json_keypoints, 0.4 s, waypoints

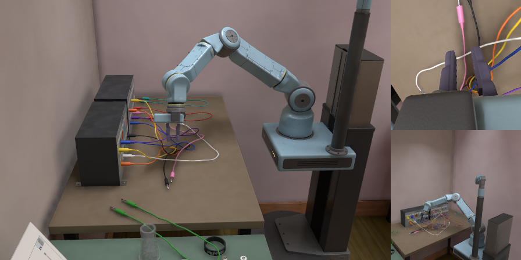R 602 316 127, 2 42 -91, 100 -5 0, 20. Base. Camera 621 1566 748, -6 -90 -43, -100 6 1
{"arm": {"points": [599.6, 266.4, 235.6, 582.1, 317.6, 126.7, 621.8, 315.4, 126.5]}, "base": [0.0, 0.0, 0.000]}

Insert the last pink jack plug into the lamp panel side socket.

{"arm": {"points": [600.4, 312.9, 131.5, 584.0, 364.5, 22.6, 623.7, 361.6, 22.5]}, "base": [0.0, 0.1, 0.000]}
